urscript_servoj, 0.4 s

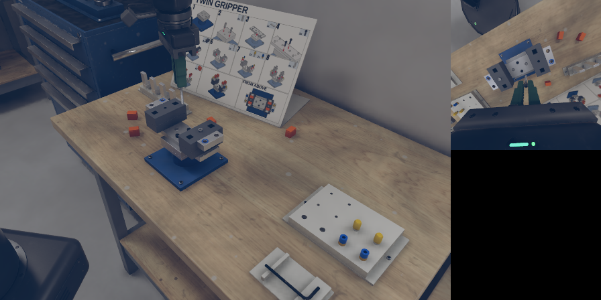R joints 18 35 83 0 62 -141, 513 -222 1017, -1 0 -100, 84 54 -1, 9. Torso joints 494. Base. Camera -166 -437 1386, 77 13 -63, 16 -99 -1
servoj([0.3222, 0.6102, 1.4529, -0.0068, 1.0819, -2.4581])
rq_move(235)
set_torso([0.494])
set_base([0.000, 0.000, 0.0000])

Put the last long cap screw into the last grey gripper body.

servoj([0.2212, 0.6255, 1.4824, -0.0004, 1.0363, -2.6968])
rq_move(255)
